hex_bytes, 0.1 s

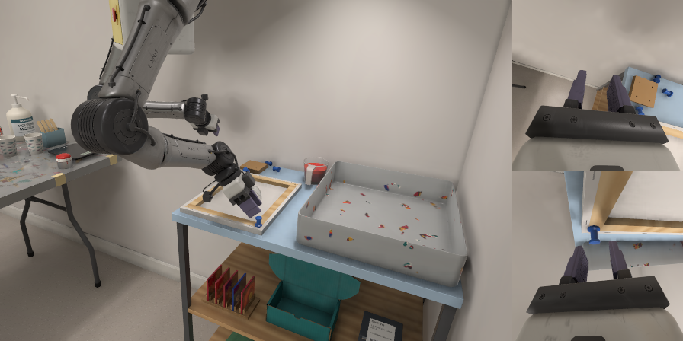R 7 447 819, 61 79 -8, 8 4 100, 36. L -169 365 1305, 22 62 76, 96 0 -27, 36. Base. Camera 518, 1 38 93, 100 -3 0

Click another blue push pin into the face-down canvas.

7D38B37C57CA8456259CA8008008008008008009DB800800800
